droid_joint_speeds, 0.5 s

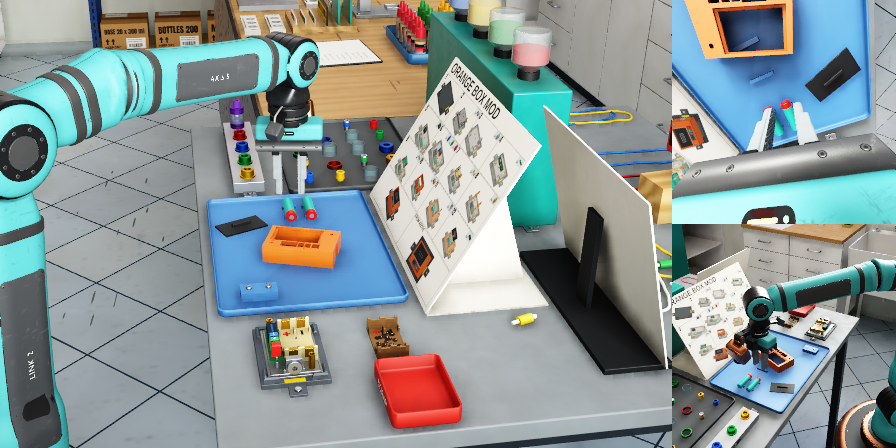R joints -46 -2 100 0 81 -37, 467 417 78, 0 1 -100, -99 12 0, 27. Camera 354 -1066 756, 11 89 -45, 99 -12 1

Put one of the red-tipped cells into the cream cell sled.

[-0.06, 0.06, -0.01, -0.01, -0.05, -0.13, 0.75]
